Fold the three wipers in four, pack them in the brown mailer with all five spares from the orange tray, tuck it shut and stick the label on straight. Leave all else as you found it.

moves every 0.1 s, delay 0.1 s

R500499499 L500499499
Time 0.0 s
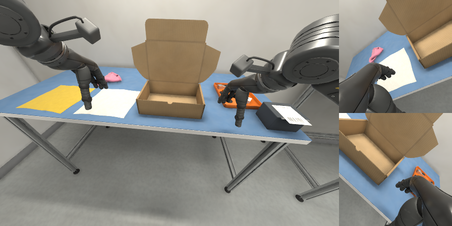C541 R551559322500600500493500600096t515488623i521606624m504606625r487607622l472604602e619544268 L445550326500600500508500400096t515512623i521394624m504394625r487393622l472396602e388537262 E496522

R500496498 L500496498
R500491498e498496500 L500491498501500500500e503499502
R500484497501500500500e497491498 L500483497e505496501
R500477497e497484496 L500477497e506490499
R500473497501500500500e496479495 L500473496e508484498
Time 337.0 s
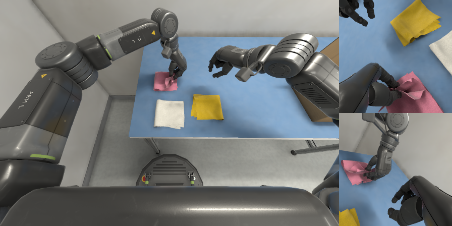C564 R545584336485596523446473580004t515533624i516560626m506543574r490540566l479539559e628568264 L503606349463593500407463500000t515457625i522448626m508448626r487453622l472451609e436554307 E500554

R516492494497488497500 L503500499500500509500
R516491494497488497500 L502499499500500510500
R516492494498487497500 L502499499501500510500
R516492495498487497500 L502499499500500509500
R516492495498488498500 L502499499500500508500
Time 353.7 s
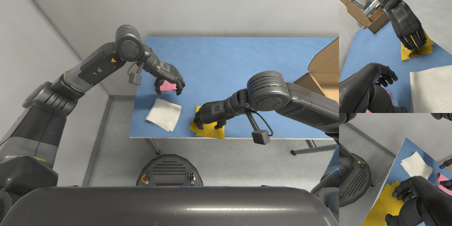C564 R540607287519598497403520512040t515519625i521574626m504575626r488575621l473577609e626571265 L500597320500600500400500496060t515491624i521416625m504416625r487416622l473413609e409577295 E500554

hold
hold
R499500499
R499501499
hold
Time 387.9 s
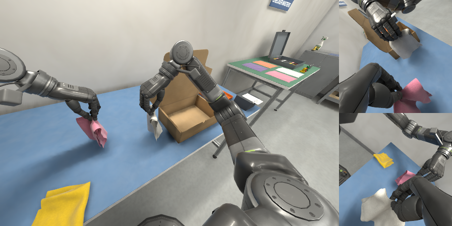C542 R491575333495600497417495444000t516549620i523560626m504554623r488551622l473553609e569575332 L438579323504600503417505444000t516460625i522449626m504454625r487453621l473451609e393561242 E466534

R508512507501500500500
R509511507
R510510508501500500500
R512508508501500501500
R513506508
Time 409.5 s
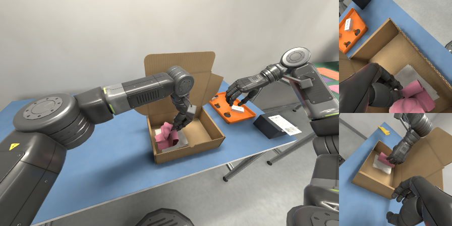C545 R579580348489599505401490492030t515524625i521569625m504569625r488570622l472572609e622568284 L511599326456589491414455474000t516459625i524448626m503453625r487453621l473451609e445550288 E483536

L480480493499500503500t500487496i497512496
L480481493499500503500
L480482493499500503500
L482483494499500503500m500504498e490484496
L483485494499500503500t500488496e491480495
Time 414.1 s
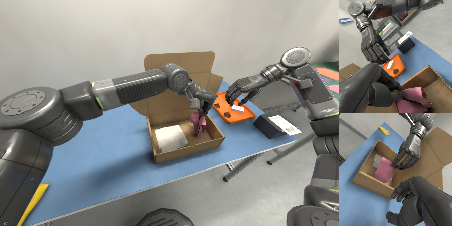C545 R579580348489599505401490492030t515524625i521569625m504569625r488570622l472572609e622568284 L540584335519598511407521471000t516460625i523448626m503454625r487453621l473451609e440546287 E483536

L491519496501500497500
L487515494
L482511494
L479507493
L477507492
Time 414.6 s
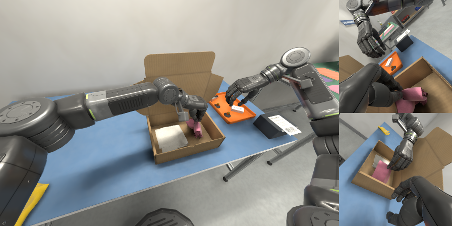C545 R579580348489599505401490492030t515524625i521569625m504569625r488570622l472572609e622568284 L535592334522597512408525471000t516460625i523448626m503454625r487453621l473451609e433552286 E483536

L477507492
L478508492500500501500
L479509493
L481509493499500502500
L482510493499500503500
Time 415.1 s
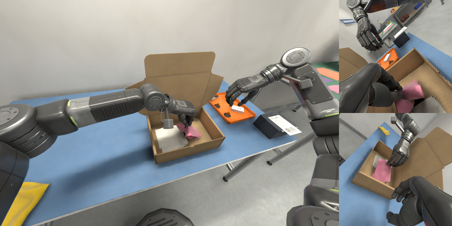C545 R579580348489599505401490492030t515524625i521569625m504569625r488570622l472572609e622568285 L524597331522597513407524471000t516460625i523448626m503454625r487453621l473451609e422555284 E483536

L483509493499500504500
L483509494499500504500
L483508494498500504500
L483509494498500504500
L484509494498500505500
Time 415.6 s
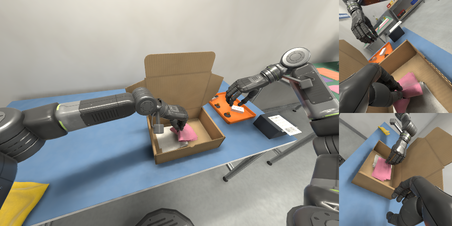C545 R579580348489599505401490492030t515524625i521569625m504569625r488570622l472572609e622568285 L516602328515598510406518471000t516460625i523448626m503454625r487453621l473451609e416556281 E483536

L485508495499500506500
L486508495499500506500
L487507495498500506500
L488507495498500507500
L488506496498500507500e501492500
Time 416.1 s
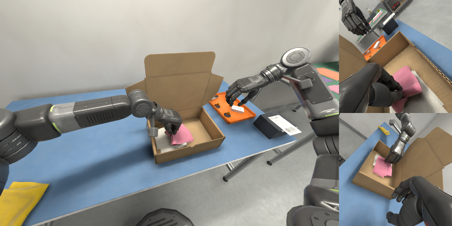C545 R579580348489599505401490492030t515524625i521569625m504569625r488570622l472572609e622568285 L509606326507599508405509470000t516460625i523448626m503454625r487453621l473451609e413555280 E483536

L488505496498500507500e501492500
L488504496498500507500e502492501
L489504496498500507500
L490504496498500507500
L492502496498500506500
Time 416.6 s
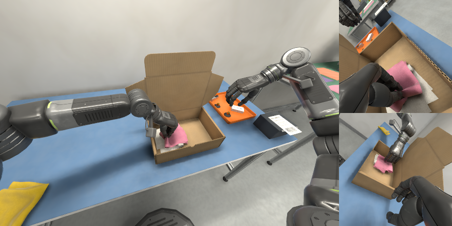C545 R579580348489599505401490492030t515524625i521569625m504569625r488570622l472572609e622568284 L503609324494600504405495470000t516460625i523448626m503454625r487453621l473451609e414552280 E483536

L494501497499500504500
hold
hold
hold
L503495499
L506491500500501500500
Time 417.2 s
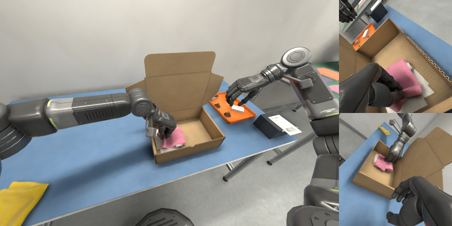C545 R579580348489599505401490492030t515524625i521569625m504569625r488570622l472572609e622568284 L501610323489599502405490470000t516460625i523448626m503454625r487453621l473451609e414550280 E483536

L508487501
L507486501
L507485501499500500500
L506485501
L506484501
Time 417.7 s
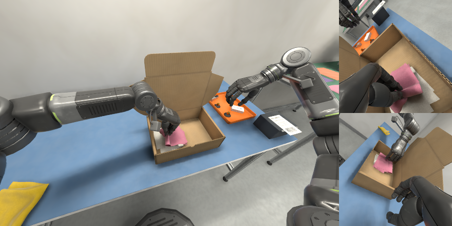C545 R579580348489599505401490492030t515524625i521569625m504569625r488570622l472572609e622568285 L504604324489599502405490471000t516460625i523448626m503454625r487453621l473451609e417548281 E483536

L505481500
L504479500501500499500e505488500
L503477500501500498500
L503475500501500497500
L503473500501500497500
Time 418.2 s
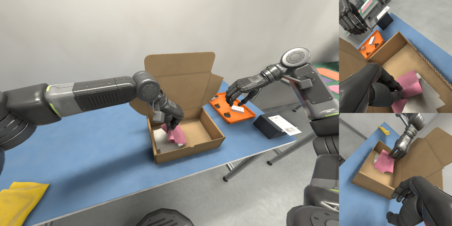C544 R579580348489599505401490492030t515524625i521569625m504569625r488570622l472572609e622568285 L507595325491600502405492471000t516460625i523448626m503454625r487453621l473451609e419544282 E483536

L502474500501500496500
L501476499501500495500
L499482499502500495500
L497486498502500495500
L492491496502500494500
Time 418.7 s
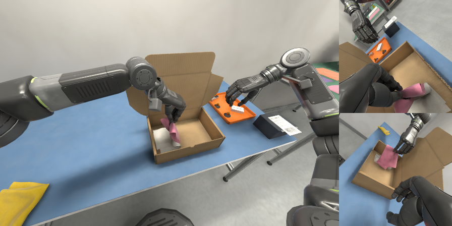C545 R579580348489599505401490492030t515524625i521569625m504569625r488570622l472572609e622568285 L508585326498600505404499471000t516460625i523448626m503454625r487453621l473451609e418541281 E483536

L485493494501500494500e479503491
L477495492501500493500
L472495491502500493500
L468495489502500493500
L466496489502500493500
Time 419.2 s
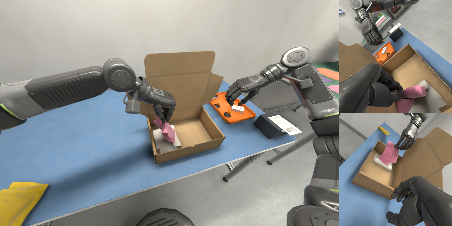C545 R579580348489599505401490492030t515524625i521569625m504569625r488570622l472572609e622568284 L499582323509599508405510471000t516460625i523448626m503454625r487453621l473451609e407544275 E483536

L466498489501500493500e467514477
L467499490501500493500e470514476
R500499499 L470500490501500493500e473514476
L471501490501500493500
L472504491501501493500
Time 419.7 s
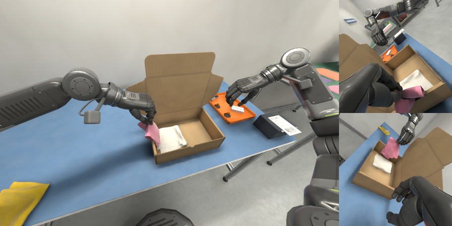C544 R579580349489599505401490492030t515524625i521569625m504569625r488570622l472572609e623568285 L484582318521597510407523472000t516460625i523448626m503454625r487453621l473451609e391551264 E483536

L472505492501501493500
L471507492501500493500
L471508492501500493500
L472508491501500493500
L474509491501501493500e486515475
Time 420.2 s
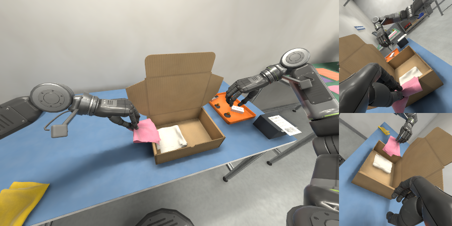C544 R579580349489599505401490492030t515524625i521569625m504569625r488570622l472572609e623568285 L471585315532594512410534473000t516460625i523448626m503454625r487453621l473451609e381561251 E483536

L475510491502501494500
L475511492501501493500
L475512492501500493500
L476514492501500493500
L477515491501500494500
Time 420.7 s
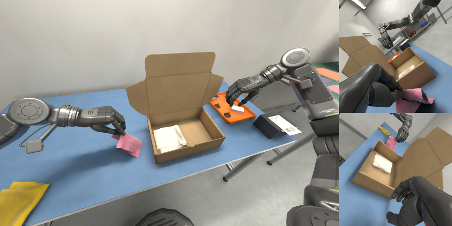C544 R580580349489599505401490492030t515524625i521569625m504569625r488570622l472572609e623568285 L459590311543589514415545474000t516460625i523449626m503454625r487453621l473451609e375569239 E483536

L478515491501501494500
L479514492501501494500
L479515492501500495500
L480515491501500495500
L481515491501500496500e497505483
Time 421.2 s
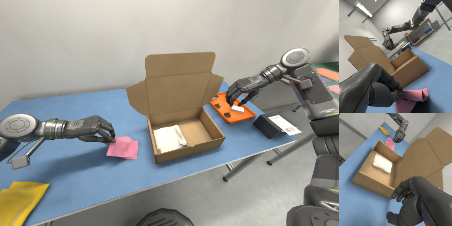C544 R580580349489599505401490492030t515524625i521569625m504569625r488570622l472572609e623568285 L449598307551584516419554476000t516460625i523449626m503454625r487453621l473451609e372575228 E483536

L482515491501500496500e497504485
L483514491501500496500
L483513491501500497500
L484512491501500497500
L485513491
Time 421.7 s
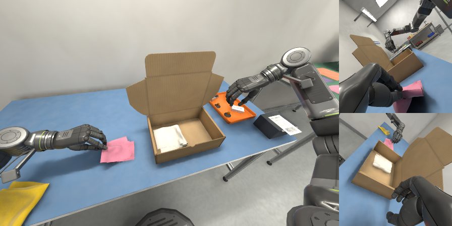C545 R580580349489599505401490492030t515524625i521569625m504569625r488570622l472572609e623568285 L441604303557580517423559477000t516460625i523449626m503454625r487453621l473451609e371578220 E483536

L486513491501500498500
L486513491501500498500
L487512490
L487510490500500499500
L488508490500500499500
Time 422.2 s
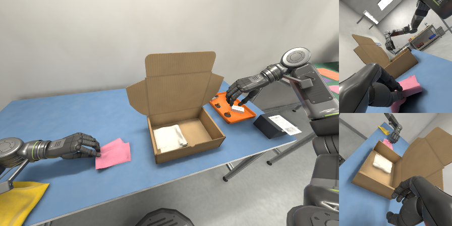C545 R580580349489599505401490492030t515524625i521569625m504569625r488570622l472572609e623568285 L434611299559578518425562477000t516460625i523449626m503454625r487453621l473451609e371580214 E483536

L490505490
L491503489
L491502489
L492501489
L495500493
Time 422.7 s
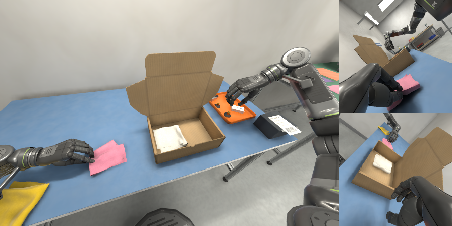C545 R580580349489599505401490492030t515524625i521569625m504569625r488570622l472572609e623568285 L429613294560578518425563477000t516460625i523449626m503454625r487453621l473451609e370579209 E483536

hold
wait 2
E508502
E530510
E555518
E569523
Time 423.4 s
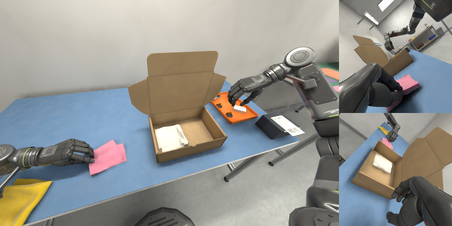C545 R583580346489599506401490495030t515524625i521569625m504569625r488570622l472572609e624568281 L431613296560578516425563480000t516460625i523449626m503454625r487453621l473451609e370578212 E485536

E560520
hold
hold
hold
hold
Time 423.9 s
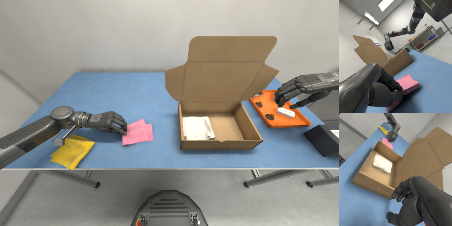C551 R611578322491599508403490521030t515524625i521569625m504569625r488570622l472572609e634566249 L451611312563578500422563500000t516460625i523449626m503454625r487453621l473451609e370576247 E500541

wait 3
L499499499t500489496i498508497m501501499r500498501l500499500
L498499499t499492497i498506498m501499499r500497500l500498500
L497499499t499501499i499494501m500491500r500492500l499492501
L496499499t499497499i499500499m500495500r500496500l500496500
L493499499t499503499i499491500m500491500r500492500l500494500
L491498499t500509499i499491497m500489500r501491500l500493500
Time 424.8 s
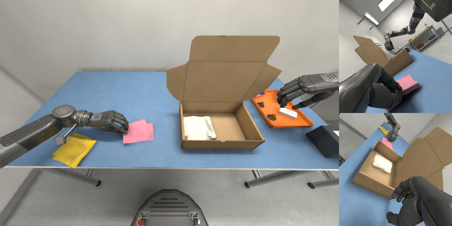C551 R612578321491599508403490522030t515524625i521569625m504569625r488570622l472572609e634566248 L451611313563578500422563500000t515461625i521448626m504449625r487448621l472446609e370576248 E500541

Lt500512499i499483498m500489500r500489500l500489500
L497499499t500507500i500491500l500492500
Li501497501r500496500l500494500
hold
Ll500499500
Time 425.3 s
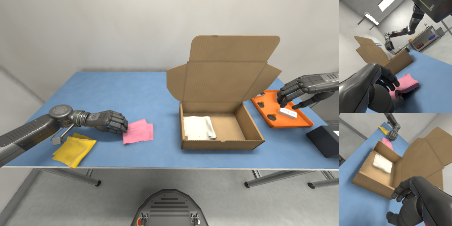C551 R612578321491599508403490522030t515524625i521569625m504569625r488570622l472572609e634566248 L448611313563578500422563500021t515471624i521434625m504436625r487435621l472434609e370575247 E500541

L496498500t500501500i500499500m500499500r500499500l500499500
L490497500i500499500e498494499
L487494500t500503500i500497500m500497500r500497500l500497500
L491492500500500502500
L497489501500500507500
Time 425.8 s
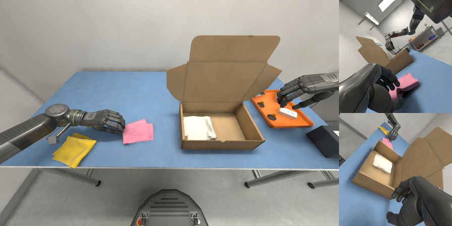C551 R612578321491599508403490522030t515524625i521569625m504569625r488570622l472572609e634566248 L445610313563578500422563500025t515473624i521433625m504433625r487433621l472431609e369573246 E500541

L502486502500500512500
L504483503501500517500t500502500i500498500m500498500r500498500l500498500
L504482504501500519500
L505481505500500520500
L507482507500500519500
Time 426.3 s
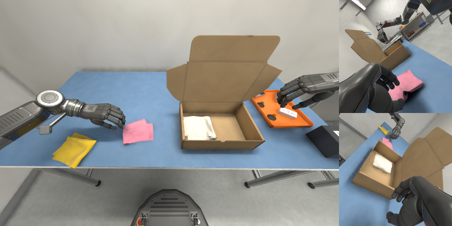C551 R612578321491599508403490522030t515524625i521569625m504569625r488570622l472572609e634566248 L445603315542591500409542500030t514475624i521431625m504431625r487430621l472429609e369569249 E500541

L510483509500500518500
L511484510500500516500
L513484511500500515500
L513485511501500514500e514488529
L513488511501500513500e514489527
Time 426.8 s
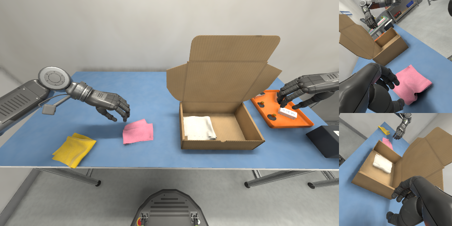C551 R612578321491599508403490522030t515524625i521569625m504569625r488570622l472572609e634566248 L449596320514599500401514500030t514476624i521431625m504431625r487430621l472429609e373565261 E500541

L511489509500500511500
L508493507500500508500
L504496503
hold
hold
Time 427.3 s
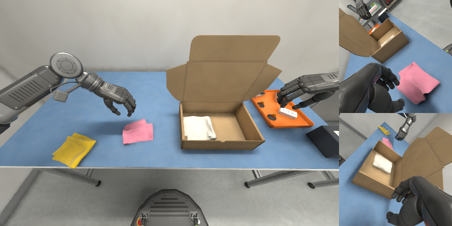C551 R612578321491599508403490522030t515524625i521569625m504569625r488570622l472572609e634566248 L453593323500600500400500500030t514476624i521431625m504431625r487430621l472429609e379562271 E500541

hold
L500499499501499500500t501503500i500497500m500497500r500497500l500497500
L501499499502498501500t501509500i500492500m500491500r500491500l500491500
L501499498503496501500t500514500i500487500m500486500r500487500l501488500
L502500498504496501500t500517500i500484500m500484500r500485500l501484499
